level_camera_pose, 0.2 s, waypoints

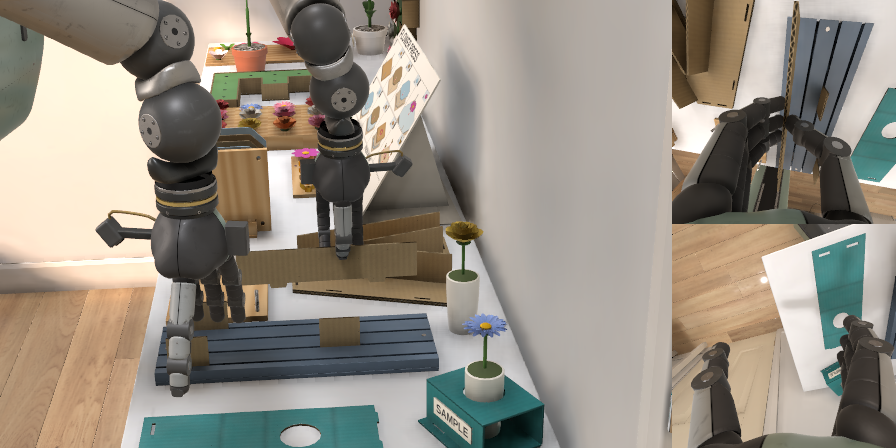R -155 546 1002, 0 100 0, 15 0 99, 126, tips 0 -75 145, 23 74 147, 0 74 147, -23 74 147. L -11 626 1417, -1 99 13, 6 13 -99, 0, tips 0 9 144, 23 -6 146, 0 -6 146, -23 -6 147. Camera 771, -1 39 92, 100 3 0
R461636501500600500515500599126t500500500i500500500m500500500r500500500 L497657604499599513506513401000t500500500i500500500m500500500r500500500

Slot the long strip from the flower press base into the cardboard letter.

L497656605498599515506515401000t500480490i500511494m500510495r500513494
